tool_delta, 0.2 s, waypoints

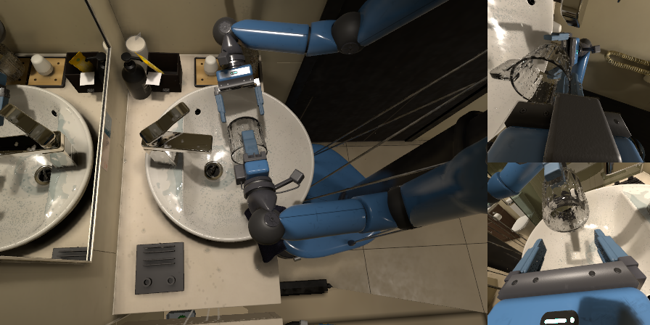R 57 771 395, 21 33 -92, -97 19 -16, 94. L 65 697 296, -14 23 96, -8 -97 22, 7. Camera 909, 7 95 32, 100 -8 0

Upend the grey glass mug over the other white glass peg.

R501499502502503501500 L498500503498498501493
